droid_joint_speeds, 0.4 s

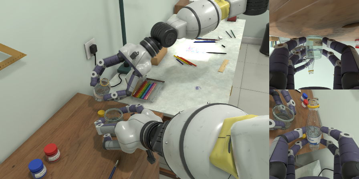R joints 87 -3 -98 54 87 -22 51, 981 310 107, 50 70 -50, 78 -11 61, 52, tips 29 -39 234, 29 38 234, -29 39 234, -29 -40 234. L joints -59 128 24 110 -35 -23 53, 865 407 48, 81 -38 -45, 42 91 0, 62, tips 29 44 234, 29 -44 234, -29 -44 234, -29 44 234. Torso joints 585. Camera 463 926 653, 42 -70 -57, -88 -47 -6

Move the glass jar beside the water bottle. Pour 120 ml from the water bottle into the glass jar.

[-0.23, 0.03, 0.46, -0.19, 0.55, -0.14, -0.43, 0.82, 0.000, 0.000, 0.000, 0.000, 0.000, 0.000, 0.000, 0.000, 0.000, 0.000, 0.000, 0.000, 0.00, 0.00, 0.00, 0.00, 0.00, 0.00, 0.00, 0.56, 0.000, 0.052, 0.001, 0.000, -0.059, 0.001, 0.000, -0.051, 0.000, 0.000, 0.058, 0.001, 0.000]
